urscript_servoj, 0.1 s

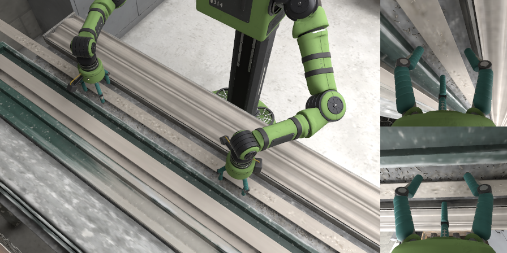R joints 44 48 -46 89 -119 95 -1, 493 -310 25, 0 0 -100, 50 -87 0, 88. L joints 43 46 -45 90 -121 96 -60, 493 295 25, 0 0 -100, -100 0 0, 87. Torso joints 728. Camera 964 476 1123, -42 -32 -85, -60 80 -1
servoj([0.7689, 0.8332, -0.8111, 1.5611, -2.0788, 1.6567, -0.0199]) # right
rq_move(35) # right
servoj([0.7592, 0.7966, -0.7940, 1.5736, -2.1055, 1.6833, -1.0425]) # left
rq_move(37) # left
set_torso([0.728])

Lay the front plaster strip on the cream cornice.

servoj([0.7586, 0.8300, -0.8158, 1.5519, -2.0874, 1.6388, -0.0238]) # right
servoj([0.7483, 0.7939, -0.7993, 1.5656, -2.1137, 1.6646, -1.0456]) # left
